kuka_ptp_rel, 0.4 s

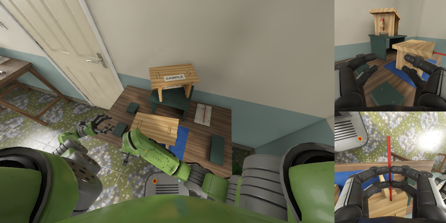R joints -62 -13 45 83 146 118 126, 278 216 159, 7 33 -94, 21 92 34, 0, tips 18 -9 130, 18 8 130, -18 8 131, -18 -9 130. L joints 56 35 10 15 140 -155 33, 467 382 174, 45 -90 0, -90 -45 1, 56, tips 18 36 136, 18 -36 136, -18 -37 147, -18 38 146. Torso joints 781. Base. Camera 103 2 835, 55 -1 -83, -1 -100 0

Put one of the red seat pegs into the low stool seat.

R: PTP_REL {A1 4.66, A2 2.21, A3 -0.47, A4 -2.19, A5 1.50, A6 0.03, A7 -4.30}
R: GRIP(0.1)
R: SET_index({index_x 0.0, index_y 1.1, index_z 0.6})
L: PTP_REL {A1 0.02, A2 -0.12, A3 0.19, A4 -0.05, A5 0.07, A6 -0.08, A7 0.08}
L: GRIP(55.9)
